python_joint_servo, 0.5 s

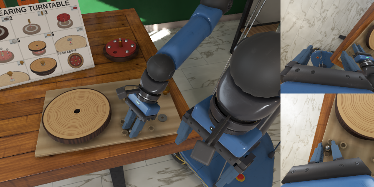R joints -18 9 73 -9 -54 -161, 572 -86 32, 48 2 -88, 5 -100 1, 29. L joints -5 18 97 5 -109 -168, 553 158 211, 10 -9 -99, 9 -99 10, 94. Torso joints 757. Base. Camera 760 265 584, -38 -60 -70, -84 55 -1
right.servo_j([-0.316, 0.162, 1.267, -0.164, -0.949, -2.816])
right.gripper.move(0.029)
left.servo_j([-0.083, 0.321, 1.696, 0.084, -1.907, -2.935])
left.gripper.move(0.094)
torso.move(0.757)
base.move(0.000, 0.000, 0.000)

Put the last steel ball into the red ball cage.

right.gripper.move(0.014)
